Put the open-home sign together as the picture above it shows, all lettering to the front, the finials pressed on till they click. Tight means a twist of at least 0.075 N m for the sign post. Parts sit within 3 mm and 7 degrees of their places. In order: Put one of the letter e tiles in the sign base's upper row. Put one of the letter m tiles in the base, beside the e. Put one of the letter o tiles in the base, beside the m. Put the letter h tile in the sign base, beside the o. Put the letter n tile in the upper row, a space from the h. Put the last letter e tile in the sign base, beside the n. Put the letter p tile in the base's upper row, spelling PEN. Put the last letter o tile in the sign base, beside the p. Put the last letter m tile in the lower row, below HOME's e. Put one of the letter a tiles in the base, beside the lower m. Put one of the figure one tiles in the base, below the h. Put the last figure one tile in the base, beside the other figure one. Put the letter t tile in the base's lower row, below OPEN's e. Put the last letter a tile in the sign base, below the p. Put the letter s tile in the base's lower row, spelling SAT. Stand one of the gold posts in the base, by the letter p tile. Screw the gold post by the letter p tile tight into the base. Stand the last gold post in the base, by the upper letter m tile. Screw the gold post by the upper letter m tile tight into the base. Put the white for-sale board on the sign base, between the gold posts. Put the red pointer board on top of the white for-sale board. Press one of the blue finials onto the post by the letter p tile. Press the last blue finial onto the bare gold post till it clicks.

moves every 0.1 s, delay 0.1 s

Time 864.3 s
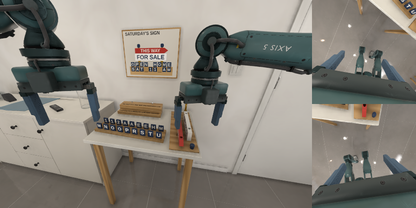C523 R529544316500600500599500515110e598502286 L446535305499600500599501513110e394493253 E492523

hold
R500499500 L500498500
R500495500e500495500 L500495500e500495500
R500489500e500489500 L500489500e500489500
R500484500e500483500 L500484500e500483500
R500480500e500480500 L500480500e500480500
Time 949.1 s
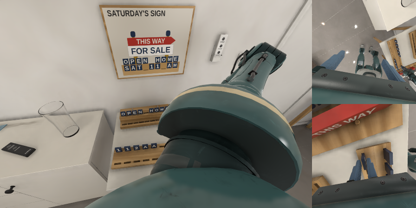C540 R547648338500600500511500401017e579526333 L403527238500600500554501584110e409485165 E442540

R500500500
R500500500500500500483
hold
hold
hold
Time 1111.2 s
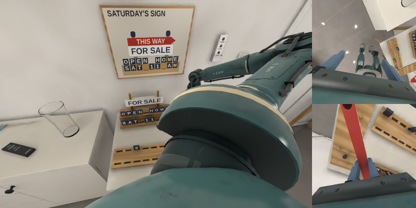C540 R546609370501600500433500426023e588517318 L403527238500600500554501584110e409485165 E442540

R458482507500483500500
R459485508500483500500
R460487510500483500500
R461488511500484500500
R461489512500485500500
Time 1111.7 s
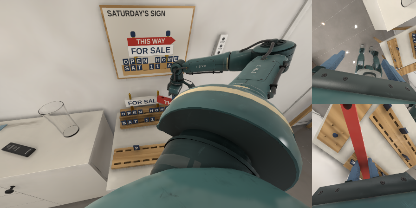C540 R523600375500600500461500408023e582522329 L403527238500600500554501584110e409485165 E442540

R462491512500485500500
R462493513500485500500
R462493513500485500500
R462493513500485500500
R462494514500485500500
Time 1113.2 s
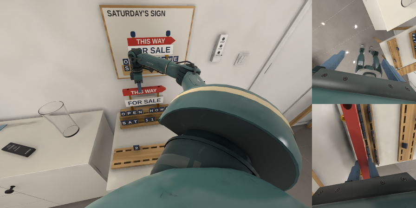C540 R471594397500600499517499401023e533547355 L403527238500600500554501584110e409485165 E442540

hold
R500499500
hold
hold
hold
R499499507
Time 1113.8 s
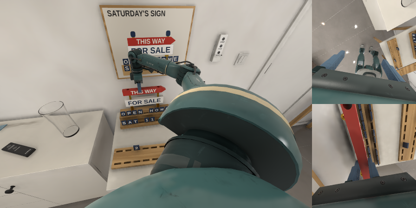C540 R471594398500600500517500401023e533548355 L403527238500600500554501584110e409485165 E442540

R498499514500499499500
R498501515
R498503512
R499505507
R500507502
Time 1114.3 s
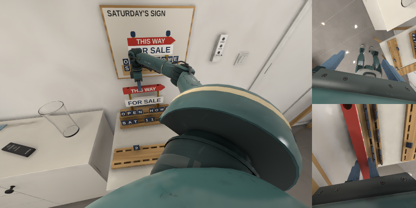C540 R470595404501600500518500402023e527548355 L403527238500600500554501584110e409485165 E442540

R501506500
hold
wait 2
R500500500
R500503500
R500505500
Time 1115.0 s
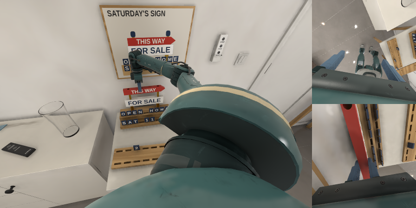C540 R470597404501600500518500402023e527548355 L403527238500600500554501584110e409485165 E442540

R500505500
R500505500
R500505500
R500504500
hold
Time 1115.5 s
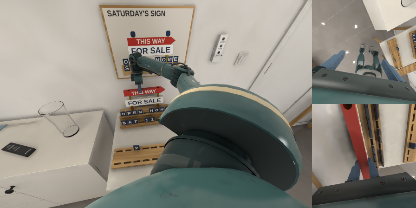C540 R470600404501600500518500402023e527549355 L403527238500600500554501584110e409485165 E442540

hold
hold
R500509500
R500518500
R500520499
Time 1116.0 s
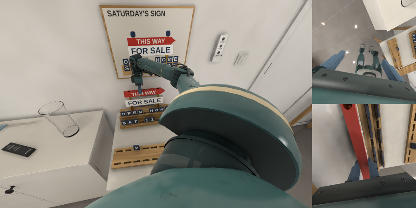C540 R470602404500600500518500402023e527550355 L403527238500600500554501584110e409485165 E442540

R500515500
R500508500
hold
hold
hold
R500500500
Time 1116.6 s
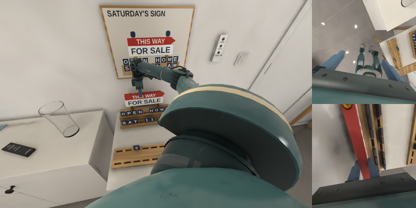C540 R470609404500600500518500402023e527552354 L403527238500600500554501584110e409485165 E442540

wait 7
R500500500500500500512
hold
hold
hold
R500498500
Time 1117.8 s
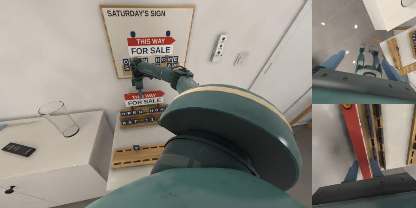C540 R470609404500600500518500402035e527552354 L403527238500600500554501584110e409485165 E442540

R500489500
R502480499
R508474497
R518475495
R533486492
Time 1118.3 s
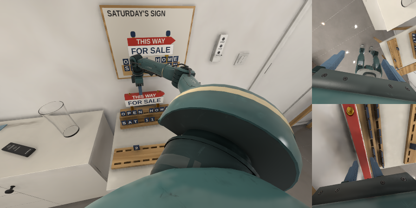C540 R472601404500600500518500402035e530550355 L403527238500600500554501584110e409485165 E442540

R545498489
R550504489
R551507490500500500504
R551512493
R550516497
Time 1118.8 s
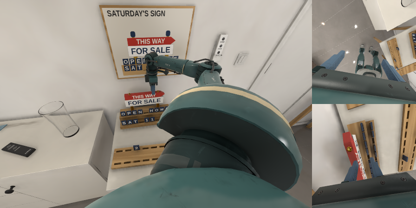C540 R496599399500600501518501402038e554543350 L403527238500600500554500584110e409485165 E442540

R550519499
R549520500
R549520500
R549520501
R549520501
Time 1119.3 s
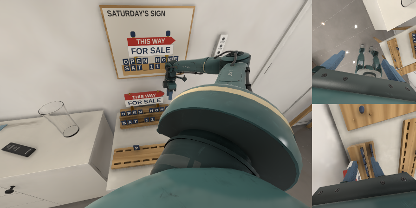C540 R523610398500600501518501402039e569532342 L403527238500600500554500584110e409485165 E442540

R549520500
R548522500
R546525501
R543530502
R539535502
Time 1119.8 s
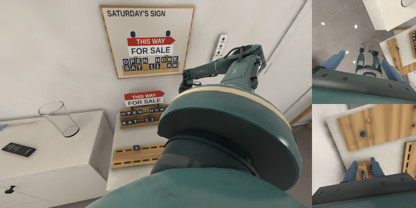C540 R550622398500600501518501402039e573527338 L403527238500600500554500584110e409485165 E442540

R531540501
R522541501
R511535502
R504526501500500499500
R501513500
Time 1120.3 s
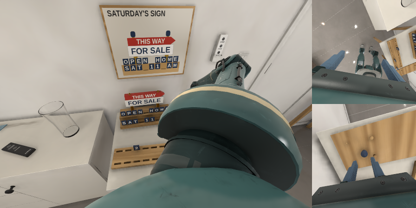C540 R565643399500600500518500402039e568537343 L403527238500600500554500584110e409485165 E442540

R500504500
R500500500
hold
hold
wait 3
R502506499
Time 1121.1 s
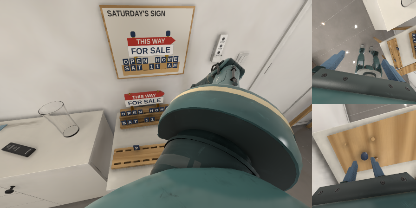C540 R565647399501600500518500402039e566540344 L403527238500600500554501584110e409485165 E442540

R505512499
R505516500
R503517500500500500494
R500517500
R500514500
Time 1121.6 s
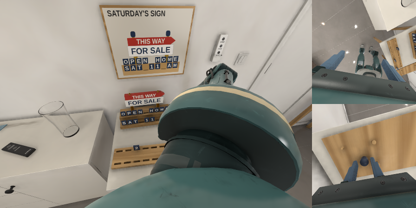C540 R566654399500600500518500402033e563545346 L403527238500600500554501584110e409485165 E442540

R500508500
R501502500
hold
R500500500500500500467
hold
hold
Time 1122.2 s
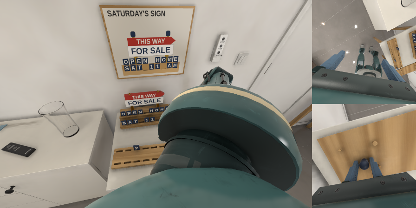C540 R567657399500600500517500402033e561548346 L403527238500600500554501584110e409485165 E442540

hold
R500498500
R500488500
R498477499
R493464498
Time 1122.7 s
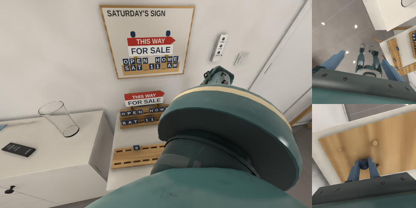C540 R567656399501600500518500402024e562546346 L403527238500600500554501584110e409485165 E442540

R485455498
R477455497499500501500e521475486
R469459497
R462464497
R458468496
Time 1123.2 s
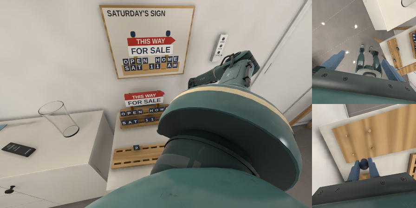C540 R556632398500600500518500402024e572531340 L403527238500600500554501584110e409485166 E442540

R455473496
R453477496500501500500
R451481496
R450483496
R450483496
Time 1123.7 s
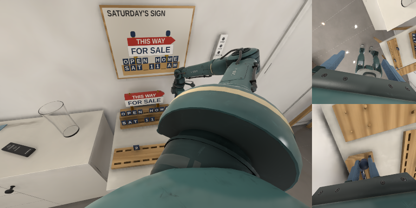C540 R532617396500600500517500401024e572530340 L403527238500600500554501584110e409485165 E442540

R450482496
R450482496
R450483496
R450483496
R450482496
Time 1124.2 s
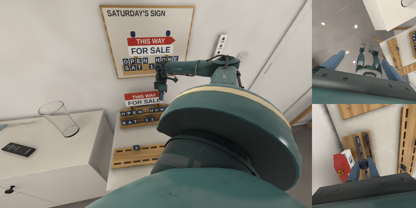C540 R504607393500600500517500401024e562539346 L403527238500600500554501584110e409485165 E442540

R450482496e466512513
R450482496e462509512
R450482497
R451483497
R453485501
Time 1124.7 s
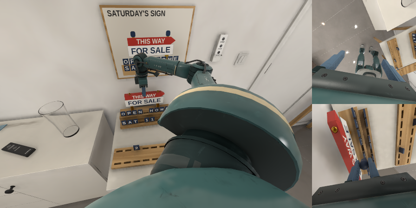C540 R476596391500600500517500401024e542546353 L403527238500600500554501584110e409485165 E442540

R455487508
R463492517
R472497524
R483503521
R491508514
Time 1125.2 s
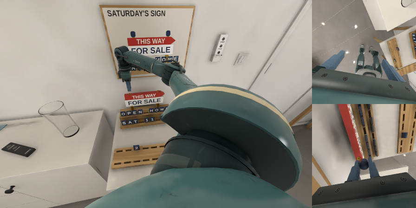C540 R454591397501600499517499401024e515546354 L403527238500600500554501584110e409485165 E442540

R497506507
R500502502
hold
hold
hold
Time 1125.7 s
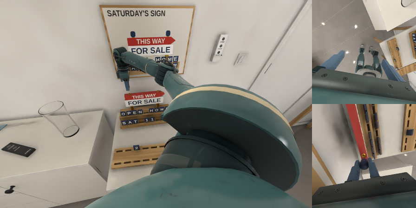C540 R452593401500600500517500402024e510546354 L403527238500600500554501584110e409485165 E442540

R502505501
R504510502
R503513501
R501514500
R500511500
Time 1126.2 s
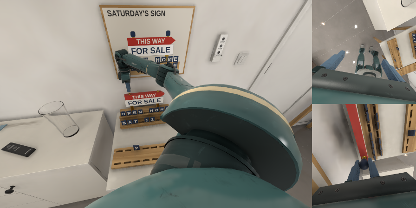C540 R453596401500600500517500401024e511547354 L403527238500600500554501584110e409485165 E442540

R500508500
R500506500
R500505500
R500503500
hold
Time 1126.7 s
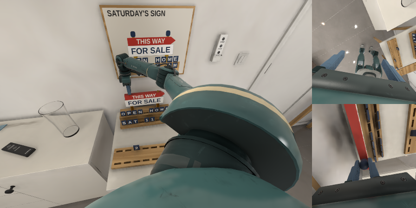C540 R453601401500600500517500402024e511549353 L403527238500600500554501584110e409485165 E442540

hold
R500500500
R500501500
R500503500
R500504500
R500504500
R500506500
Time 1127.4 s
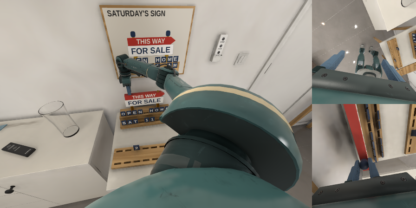C540 R453602401500600500517500401024e511550353 L403527238500600500554500584110e409485166 E442540

R500508500
R500509500
R500511500
R500512500
R500513501
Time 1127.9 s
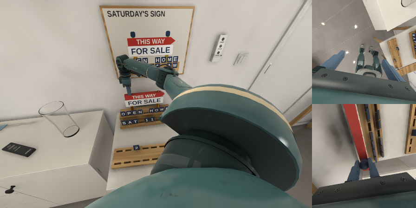C540 R452602401500600500517501401024e511550354 L403527238500600500554500584110e409485166 E442540

R501515501
R500502501
hold
hold
hold
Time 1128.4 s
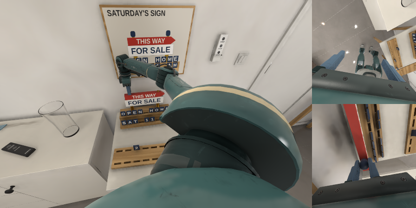C540 R452602401500600500517500402024e511550353 L403527238500600500554501584110e409485165 E442540

hold
hold
R500500500
R500498500
hold
hold
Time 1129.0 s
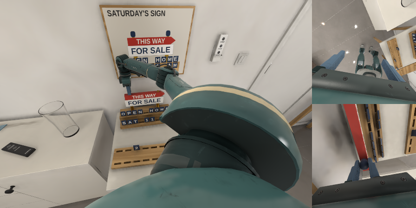C540 R452602401500600500517500402024e511550353 L403527238500600500554501584110e409485165 E442540

R500500500
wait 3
R500500500500500500515
R500499500
R500498500
R500498500
hold
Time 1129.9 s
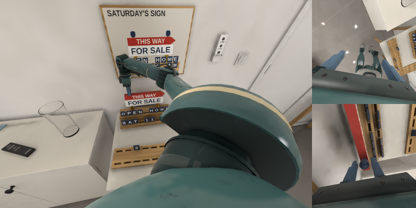C540 R452601401500600500517500401039e511549353 L403527238500600500554501584110e409485165 E442540

hold
R500499500
R500490500
R501479500
R505475495
R511477488
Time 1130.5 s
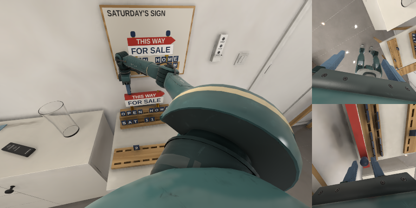C540 R453597401500600500517500402039e511548354 L403527238500600500554501584110e409485165 E442540

R523485479
R534496469
R542504468
R546508472
R549512479
